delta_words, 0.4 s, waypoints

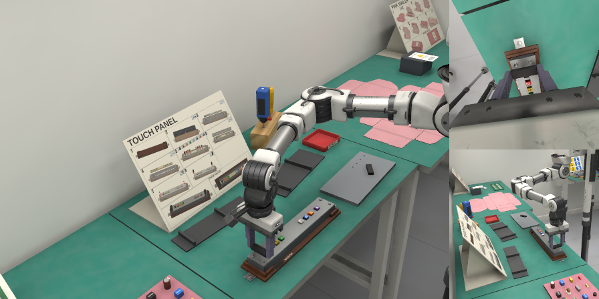R 38 848 911, 0 100 0, -73 0 69, 51. Base. Camera 919, -3 52 86, 100 6 0

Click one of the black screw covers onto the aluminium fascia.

R left 2 down 4 tipaway 0 close 10 B500500500
